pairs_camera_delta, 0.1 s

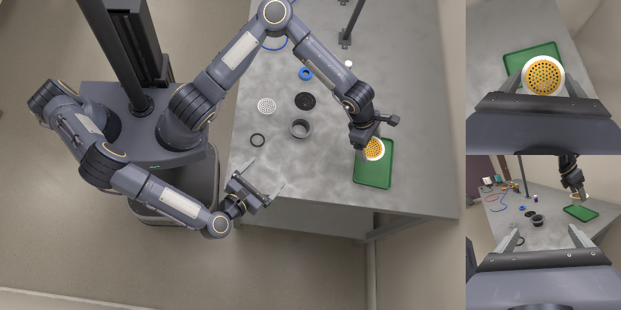R 98 54 992, 65 -58 49, 75 62 -24, 102. L 433 -24 1072, 43 59 68, -57 76 -31, 87. Camera 1112, 0 -37 -93

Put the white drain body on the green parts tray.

R: position x=+0 y=+0 z=+0 rotation rx=+0.0 ry=+0.0 rz=-0.1 | L: position x=+40 y=+8 z=+18 rotation rx=+0.0 ry=-0.7 rz=-2.2 grip=-10
